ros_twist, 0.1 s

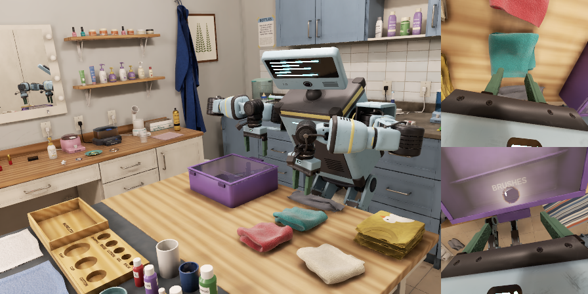R 326 -183 144, 0 0 -100, -2 -100 0, 104. L 516 223 128, 0 -10 -99, -11 -99 10, 45. Base. Camera 1435 928 619, -60 -75 -27, -76 64 -7

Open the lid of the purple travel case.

right_twist: {linear: {x: -0.001, y: 0.000, z: -0.050}, angular: {x: 0.00, y: 0.00, z: 0.00}}
right_gripper: {position: 0.104}
left_twist: {linear: {x: 0.000, y: 0.000, z: 0.000}, angular: {x: 0.00, y: 0.00, z: 0.00}}
left_gripper: {position: 0.045}
cmd_vel: {linear: {x: 0.000, y: 0.000}, angular: {z: 0.00}}
